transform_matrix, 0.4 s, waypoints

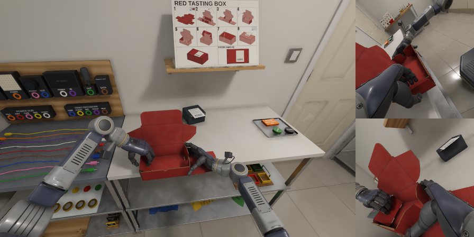R 537 -89 864, -2 99 -15, 100 3 5, 96, tips 15 -31 111, 21 125 111, 4 125 112, -12 121 113, -28 118 92. L 522 96 878, -1 0 -100, -2 100 0, 31, tips 15 -24 124, 21 -70 126, 4 -71 125, -13 -70 122, -27 -72 109. Base. Head -7 36. Camera 117 -10 1397, 81 -10 -58, -12 -99 0
right matrix: -0.056 0.998 -0.023 0.537 0.148 0.031 0.988 -0.089 0.987 0.052 -0.150 0.864; gripper: 0.096; thumb: 0.015 -0.031 0.111; index: 0.021 0.125 0.111; middle: 0.004 0.125 0.112; ring: -0.012 0.121 0.113; little: -0.028 0.118 0.092
left matrix: -1.000 -0.018 -0.007 0.522 -0.018 1.000 -0.003 0.096 0.007 -0.003 -1.000 0.878; gripper: 0.031; thumb: 0.015 -0.024 0.124; index: 0.021 -0.070 0.126; middle: 0.004 -0.071 0.125; ring: -0.013 -0.070 0.122; little: -0.027 -0.072 0.109
base: 0.000 0.000 0.000
head: -0.120 0.621

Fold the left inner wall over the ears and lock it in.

right matrix: -0.022 0.999 -0.027 0.536 0.081 0.028 0.996 -0.087 0.996 0.019 -0.082 0.854; thumb: 0.015 -0.028 0.113; index: 0.021 0.123 0.112; little: -0.029 0.119 0.091
left matrix: -0.998 -0.018 -0.065 0.523 -0.018 1.000 -0.004 0.116 0.065 -0.003 -0.998 0.922; gripper: 0.029; thumb: 0.015 -0.026 0.124; index: 0.021 -0.068 0.125; middle: 0.004 -0.070 0.125; ring: -0.013 -0.070 0.121; little: -0.027 -0.071 0.109
